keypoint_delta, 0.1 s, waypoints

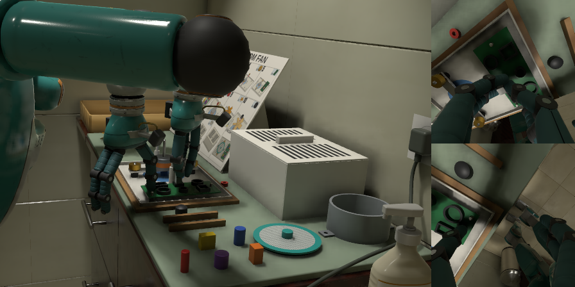R -141 317 839, 1 100 2, -56 2 -83, 110, tips 0 -64 145, 12 63 147, -12 63 147. L -49 296 926, -5 99 10, -25 8 -97, 0, tips 0 9 145, 12 0 143, -12 -11 148. Base. Camera 362, 1 25 97, 100 -6 0

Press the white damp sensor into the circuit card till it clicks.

R502502501494502492498496501t500503500i500500500m500500500 L500506500501500500499500500t500488494i500502499m500519491 B499500500
